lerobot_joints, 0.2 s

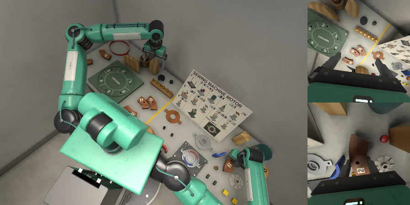R joints 110 112 -119 121 -102 85 -149, 314 -577 51, 0 0 -100, -34 -94 0, 49. L joints 113 26 -92 92 111 -97 67, 573 72 334, 0 0 -100, 0 -100 0, 110. Torso joints 573. Base. Camera -14 -166 1015, 44 17 -88, 42 -91 4
{"right_j1.pos": 109.9, "right_j2.pos": 112.4, "right_j3.pos": -118.8, "right_j4.pos": 120.9, "right_j5.pos": -101.8, "right_j6.pos": 84.7, "right_j7.pos": -149.4, "right_grip.pos": 44, "left_j1.pos": 112.7, "left_j2.pos": 25.6, "left_j3.pos": -92.5, "left_j4.pos": 92.1, "left_j5.pos": 110.8, "left_j6.pos": -96.6, "left_j7.pos": 67.3, "left_grip.pos": 100, "t1.pos": 572.8, "forward.pos": 0.0, "left.pos": 0.0, "turn_left.pos": 0.0}

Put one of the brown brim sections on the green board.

{"right_j1.pos": 112.0, "right_j2.pos": 112.7, "right_j3.pos": -112.6, "right_j4.pos": 124.4, "right_j5.pos": -98.1, "right_j6.pos": 92.8, "right_j7.pos": -147.2, "right_grip.pos": 35, "left_j1.pos": 112.8, "left_j2.pos": 25.6, "left_j3.pos": -92.4, "left_j4.pos": 92.0, "left_j5.pos": 110.8, "left_j6.pos": -96.7, "left_j7.pos": 67.3, "left_grip.pos": 100, "t1.pos": 571.4, "forward.pos": 0.0, "left.pos": -0.1, "turn_left.pos": 0.0}
